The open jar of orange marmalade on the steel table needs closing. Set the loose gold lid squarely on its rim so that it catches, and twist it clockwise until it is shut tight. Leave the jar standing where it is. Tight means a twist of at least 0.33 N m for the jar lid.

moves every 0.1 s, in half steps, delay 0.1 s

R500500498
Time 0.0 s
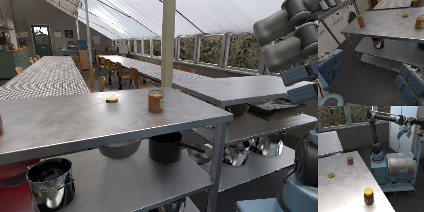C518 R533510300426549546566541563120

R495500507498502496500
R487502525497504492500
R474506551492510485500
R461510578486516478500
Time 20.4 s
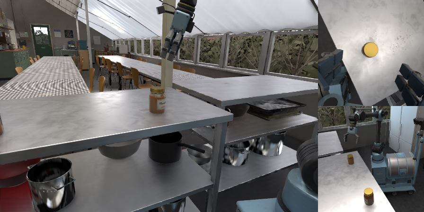C518 R510513435470594516519489598120

hold
hold
hold
hold
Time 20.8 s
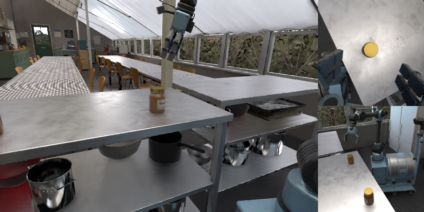C518 R510513435470594516519489598120

done
